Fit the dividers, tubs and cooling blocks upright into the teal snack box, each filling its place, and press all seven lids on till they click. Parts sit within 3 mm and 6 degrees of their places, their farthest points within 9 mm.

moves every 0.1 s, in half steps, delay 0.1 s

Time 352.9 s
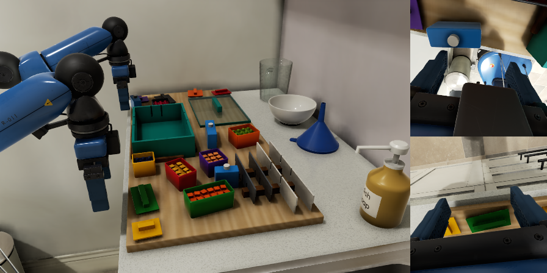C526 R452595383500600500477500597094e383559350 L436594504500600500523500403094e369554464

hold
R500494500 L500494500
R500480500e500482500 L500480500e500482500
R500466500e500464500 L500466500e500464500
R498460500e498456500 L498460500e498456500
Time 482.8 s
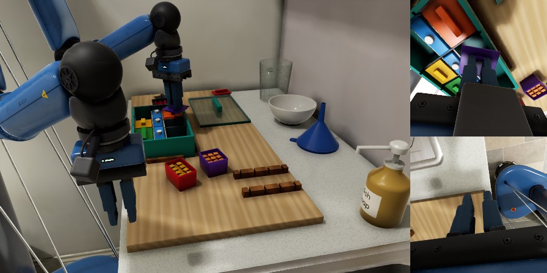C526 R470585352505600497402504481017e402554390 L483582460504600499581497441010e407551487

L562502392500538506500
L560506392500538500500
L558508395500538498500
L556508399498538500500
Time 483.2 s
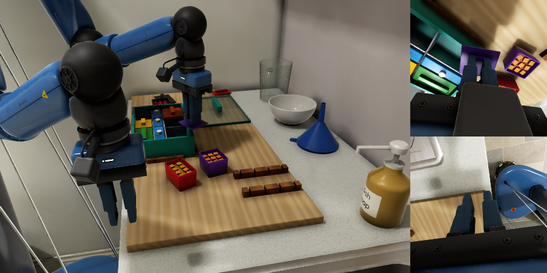C526 R470585352505600497402504481017e402554390 L496583437500600501561501421010e425542474

L551508413498532500500
L540508432498524498500
L526504456498516498500
L513502479500508498500
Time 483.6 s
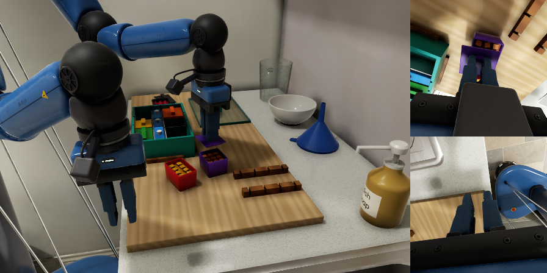C526 R470585352505600497402504481017e402554390 L506585419500600500543500409010e437530462

L504500494500504500500
hold
hold
hold
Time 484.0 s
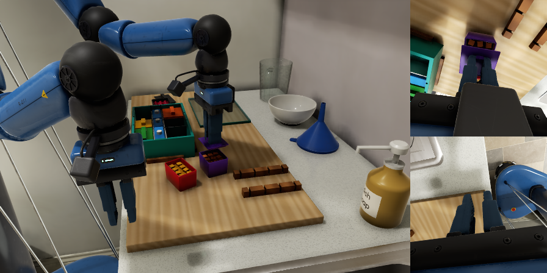C526 R470585352505600497402504481017e402554390 L506585418500600500540500408010e439527460

L502504500
L502510500500498500500
L500516500
L498522502
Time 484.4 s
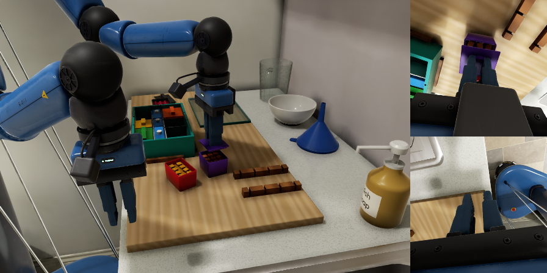C526 R470585352505600497402504481017e402554390 L507586418500600500541500409010e439527460

L498524502
L500524500
L500518500
L500512500
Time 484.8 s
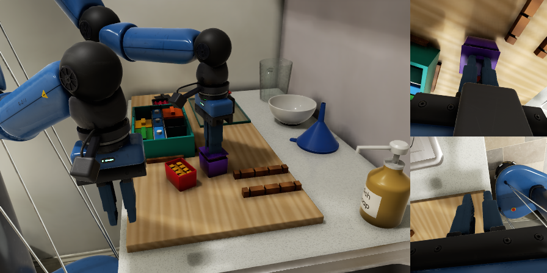C526 R470585352505600497402504481017e402554390 L507592418500600500541500409010e439527460

L500510500
L500512500
L500520500
L500528500
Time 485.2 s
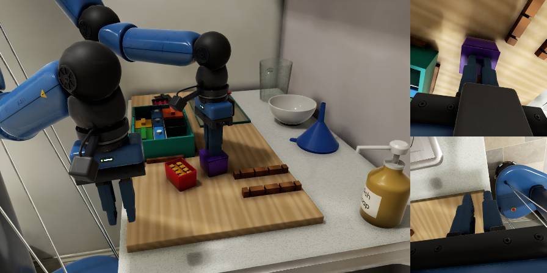C526 R470584352505600497402504481017e402554390 L507593418500600500541500409010e439527460

L500530500
L500536500
L500540502
L500544502
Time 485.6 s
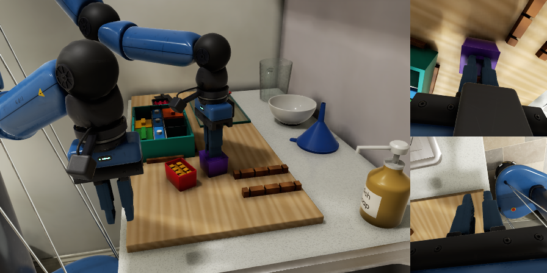C526 R469584353505600497402504481017e402554390 L507593418500600500541500409010e440526459

hold
hold
L500536502
L500524502
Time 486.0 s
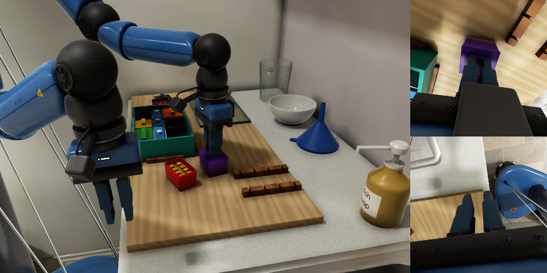C526 R469584353505600497402504481017e402554390 L507593418500600500541500409010e441525459

L500494500
L500460502
L498426506500496500500
L487414517500486500500
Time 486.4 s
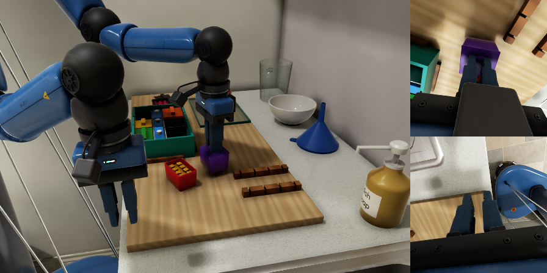C526 R471585352504600497402504481017e402555390 L507588418500600500541500409010e439528460

L472424538500468500500
L461444560500450500500
L454470579500436500500
L449490589498428498500
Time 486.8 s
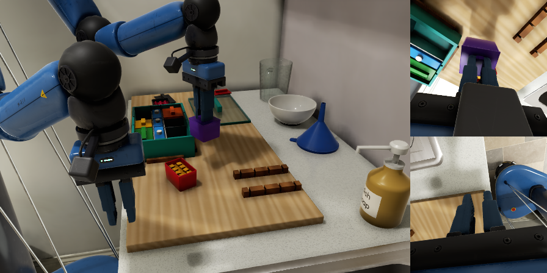C526 R470584352505600497402504481017e402554390 L501573428501600499565499424010e435533465

L445502593494424492500
L441506595489424487500
L437506594489424489500
L441508587492426492500
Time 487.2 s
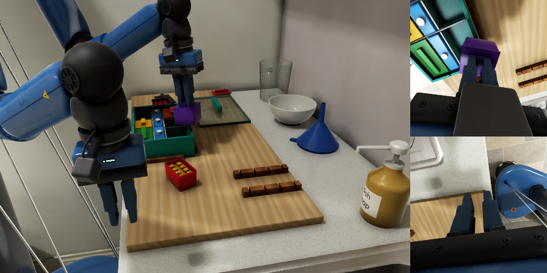C526 R471585352504600497402504481017e402554390 L489574448509599495595490472010e419546479

L452510575494436496500
L465508560496450498500
L480506537498470500500
L491504517498486502500
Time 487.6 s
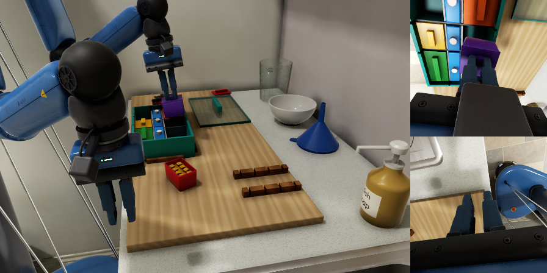C526 R470584352505600497402504481017e402554390 L479575463514599496598487515010e404552488

L496500506500494500500
L498500502500498500500
hold
hold
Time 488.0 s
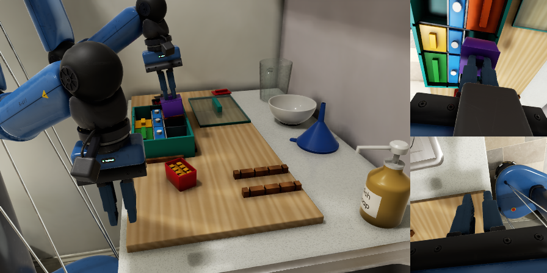C526 R470585352505600497402504481017e402554390 L478576464514599496597487519010e402553489

L500502500
L500508500500500502500
L502518498502500506500
L504526498505500510500
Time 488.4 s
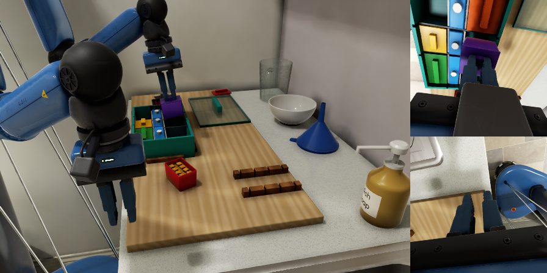C526 R470585352505600497402504481017e402554390 L478577465512599496597489519010e402553489

L506530498505500512500
L508530500503500512500
L506532500503500512500
L504532500503500510500
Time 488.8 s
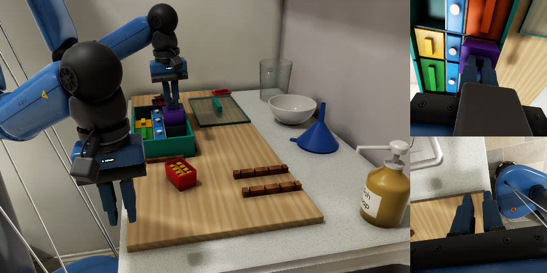C526 R470585352505600497402504481017e402554390 L480584464503600499598497519010e405552488

L502530498
L500528500
L498522500
L498516500
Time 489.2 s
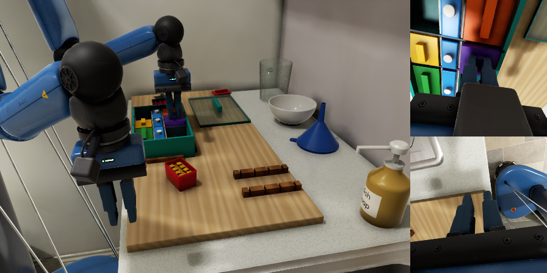C526 R470585352505600497402504481017e402554390 L480591464500600500598500519010e406551488

L498510500
L500504500
hold
hold
L500500500
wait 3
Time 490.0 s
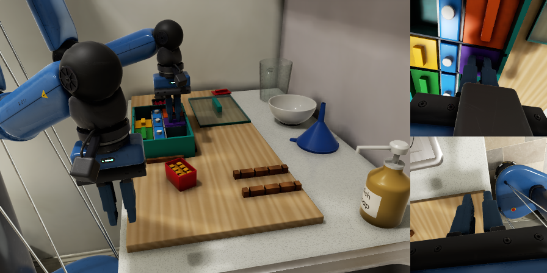C526 R470585352505600497402504481017e402554390 L480592464500600500598500519010e406552488

hold
hold
hold
hold
L500500500500500500510
L500500500500500500507
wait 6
L500492500
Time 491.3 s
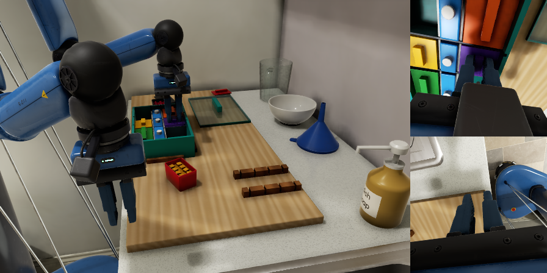C526 R470585352505600497402504481017e402554390 L480592464500600500598500519017e406552488

L500484500
L500470504
L497462512500498498512
L492468537500496494500
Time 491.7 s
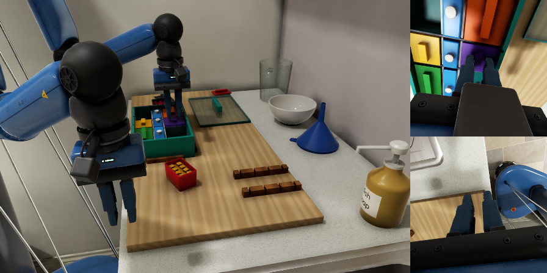C526 R470585352505600497402504481017e402554390 L480587465501600500598499519017e406551488

L484482567498494494500
L477494595500492496500
L474502614502490498500
L473508620502490500500
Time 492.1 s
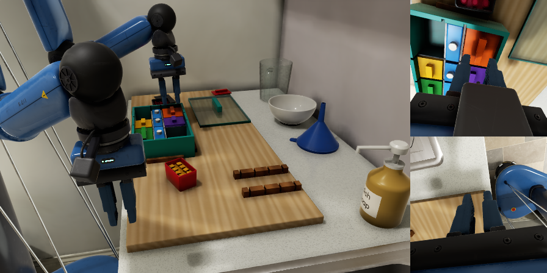C526 R470585352505600497402504481017e402554390 L476584481504600499597496524029e400553492

L473512622502490502500
L473520622500488506500
L475526620500488508500
L475530620502490506500
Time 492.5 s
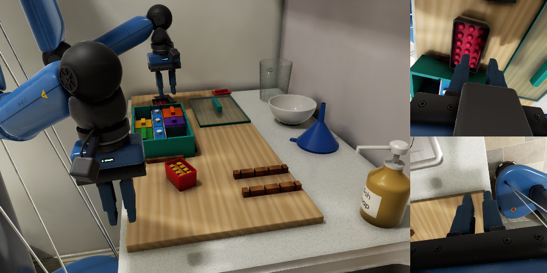C526 R470585352505600497402504481017e402554390 L470587508502600499594498533029e394554496

L475528618502490502500
L476522602502492500500
L483516581502494500500
L491510551502496502500
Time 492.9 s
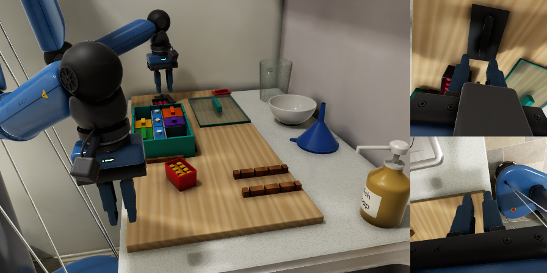C526 R470585352505600497402504481017e402554390 L465593531501600499592500539029e394554499

L495504524502496502500
L498500508
L500500502
hold
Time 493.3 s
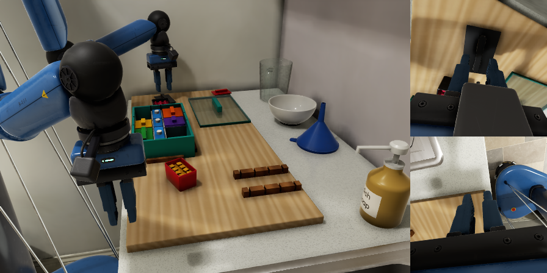C526 R470585352505600497402504481017e402554390 L464594536500600500591500541029e395554500

hold
L500504500
L500512500
L500524500
L500532500
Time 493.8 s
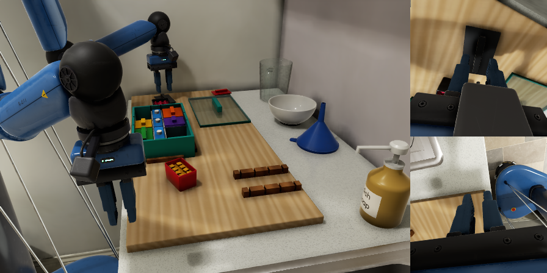C526 R470585352505600497402504481017e402554390 L464595536500600500591500541029e395554500

L500530500
L500526500
L500516500
L500508500
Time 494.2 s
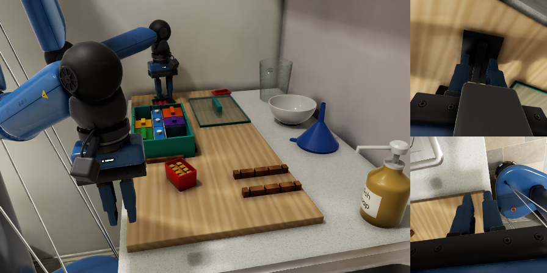C526 R470585352505600497402504481017e402554390 L464602536500600500591500541029e394554500

hold
L500502500500502500471
hold
L500502500500500500500
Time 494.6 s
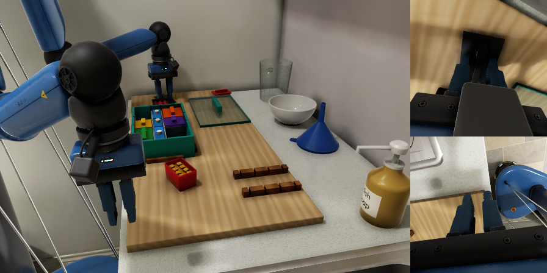C526 R470585352505600497402504481017e402554390 L464602536500600500591500540029e394554500

hold
hold
hold
hold
hold
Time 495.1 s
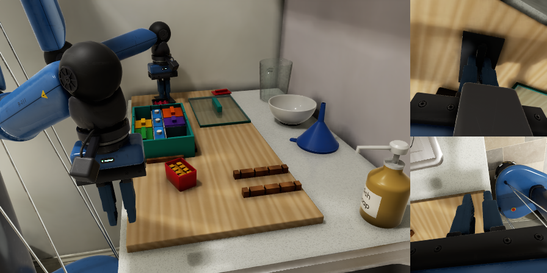C526 R470585352505600497402504481017e402554390 L464602536500600500591500540010e394554500

L500492500
L500480500
L500454500
L500432492
L502430468502504496500
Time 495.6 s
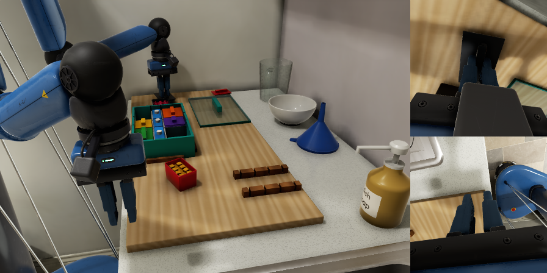C526 R470585352505600497402504481017e402554390 L464597536500600500591500540010e394554500

L503442440504508492500
L503466410502512494500
L504486390500516496500
L504496394498516498500
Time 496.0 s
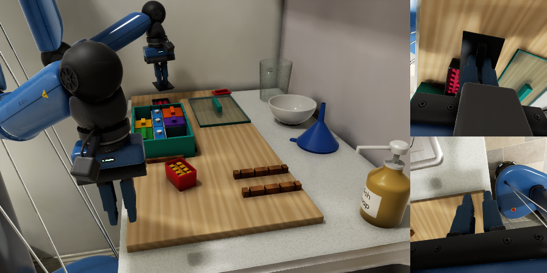C526 R470585352505600497402504481017e402554390 L465585524504600502593495535010e391554497

L505500412496512500500
L505502446498506500500
L501502474498504500500
L499500490
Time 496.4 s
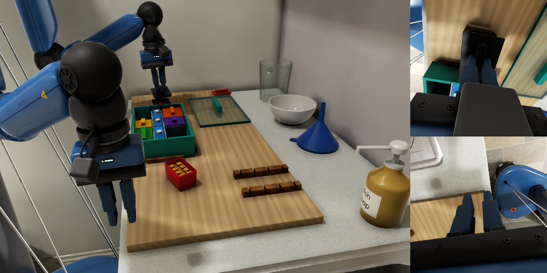C526 R470585352505600497402504481017e402554390 L466585505505600501596494527010e388554495

hold
L500500500
hold
hold
L500504500
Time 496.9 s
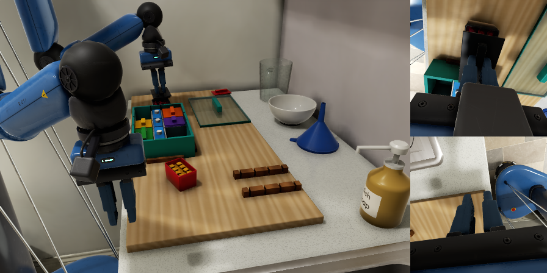C526 R470585352505600497402504481017e402554390 L466585504505600500596495526010e388554495

L500508502500500502500
L500516502500500506500
L500522500498500508500
L500524500
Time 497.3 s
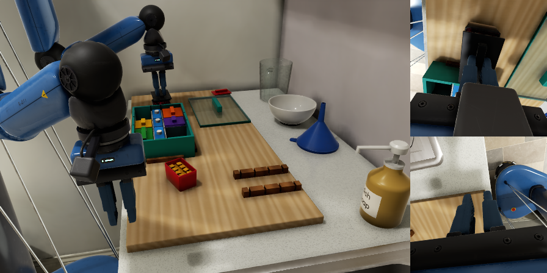C526 R470585352505600497402504481017e402554390 L466588504502600500597498526010e389554495

L502522500500500502500
L500518500
L500512500
L500510500
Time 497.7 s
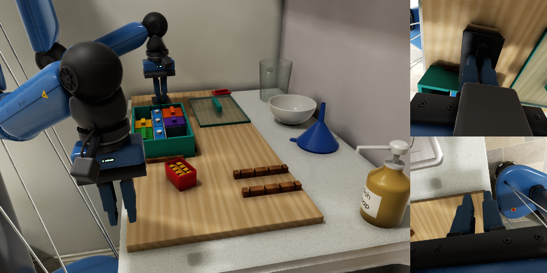C526 R470585352505600497402504481017e402554390 L466592504500600500597500526010e389554495

L500512500
L500514500
L500520500
L498528500
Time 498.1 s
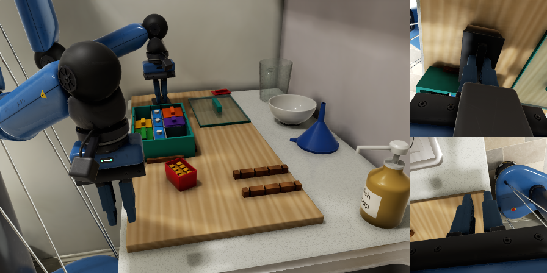C526 R470585352505600497402504481017e402554390 L466593504500600500597499526010e389554495

L498534500
L500536500
L500538500
hold
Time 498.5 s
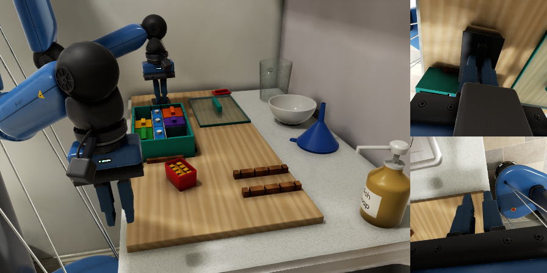C526 R469585352505600498402504481017e402554390 L466593504501600501597499526010e389554495

L500540500
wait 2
L500530500
L500518500
L498488500498500500500
L498454498500500496500
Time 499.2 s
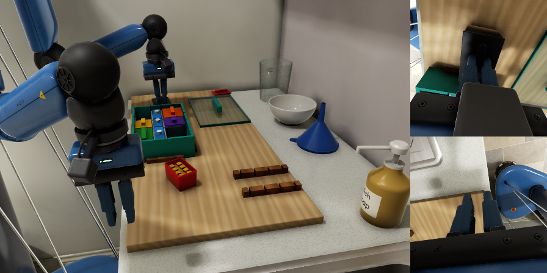C526 R470585352505600497402504481017e402554390 L466593504501600500597499526010e389554495

L494422496501500484500
L491416486503500476500
L498430460501502476500
L510450433499504482500
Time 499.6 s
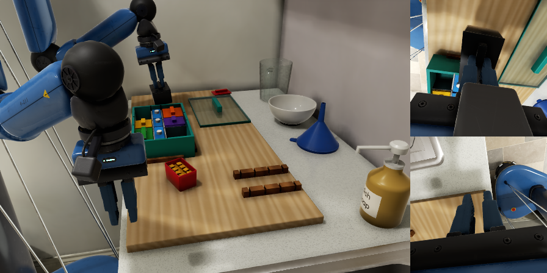C526 R470584352505600497402504481017e402554390 L465578502514599501596486526010e386554495

L525474408496504492500
L536492392492504498500
L541502383492504502500
L539504382494504504500
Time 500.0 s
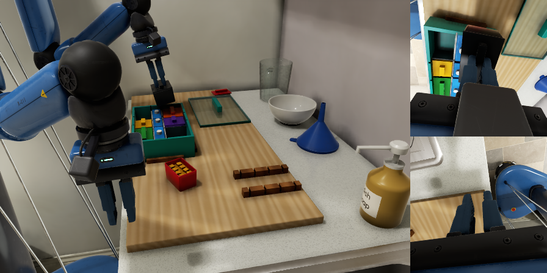C526 R470584352505600497402504481017e402554390 L470573481519598497595482523010e389554494

L537506382496504506500
L536508386496504508500
L532506400499504510500
L527506418501504510500
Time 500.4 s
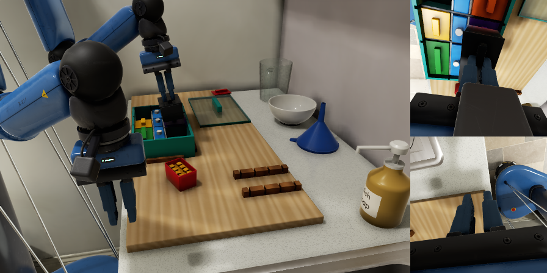C526 R470585352505600497402504481017e402554390 L479575456514599495597488521010e403552487

L519504449
L511502475500502502500
hold
L500498500
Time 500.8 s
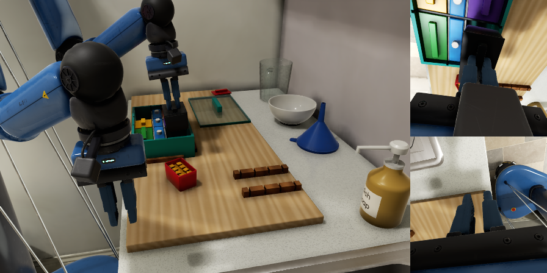C526 R471585352505600497402504481017e402554390 L482575446510599496598491519010e411549481

hold
hold
hold
L500504500500500502500
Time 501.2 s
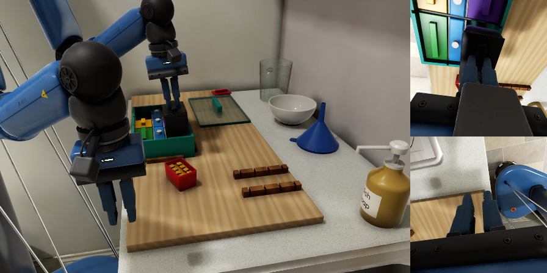C526 R470585352505600497402504481017e402554390 L482575446510599495598491519010e411549481

L500510500
L502518500502500506500
L504526498505500512500
L506530496507500512500
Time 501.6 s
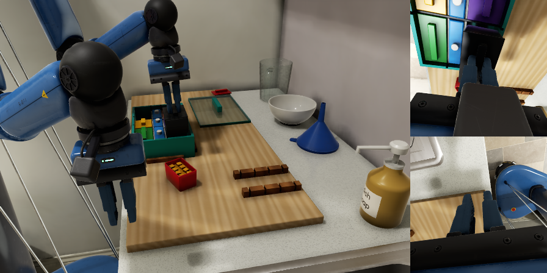C526 R470585352505600497402504481017e402554390 L483579446506600497598495519010e412549481

L506530496505500510500
L504530498
L500532500
L498532500500500500500
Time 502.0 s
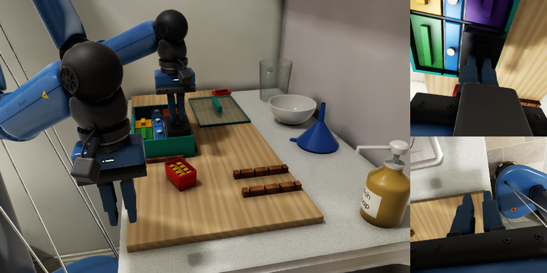C526 R471585352505600497402504481017e402554390 L484586445500600500598500519010e415548479

L498526500
L500522500
L500516500
L500510500
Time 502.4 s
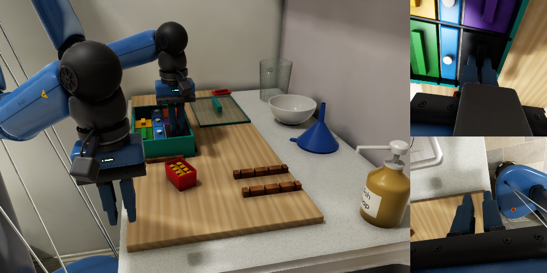C526 R470585352505600497402504481017e402554390 L484592445500600500598500519010e413548480

hold
L500502500500500500500
hold
hold
L500500500500500500500
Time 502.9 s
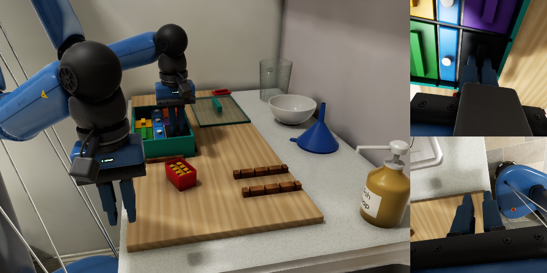C526 R470585352505600497402504481017e402554390 L484592445500600500598500519010e413548480

hold
hold
hold
L500498500
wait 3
L500500500500500500510
L500500500500500500507
hold
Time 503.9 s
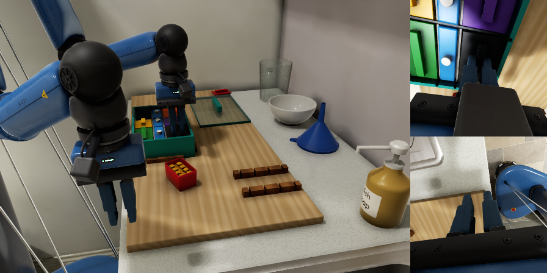C526 R470585352505600497402504481017e402554390 L484592445500600500598500519010e413548480

hold
hold
hold
hold
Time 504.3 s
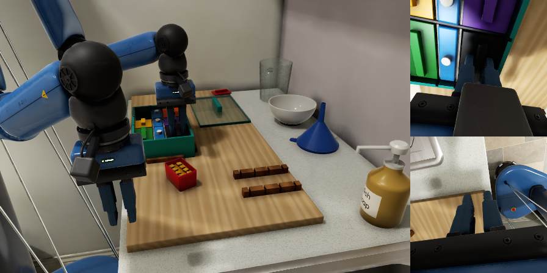C526 R470585352505600497402504481017e402554390 L484592445500600500598500519017e413548480

hold
L498492500
L498484502
L500472504
L503462512500504500512
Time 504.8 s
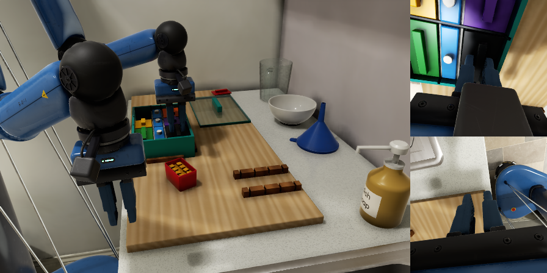C526 R470585352505600497402504481017e402554390 L484590445500600500598500519017e413548480

L510468535500514500500
L520482563500524500500
L527494591500534502500
L532498608500540502500
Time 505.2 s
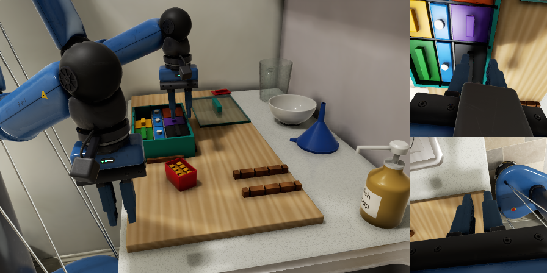C526 R470585352505600497402504481017e402554390 L487584455500600500600500506029e415548482

L537500616500544500500
L537500618500544498500
L535498616502544500500
L535498616502544500500
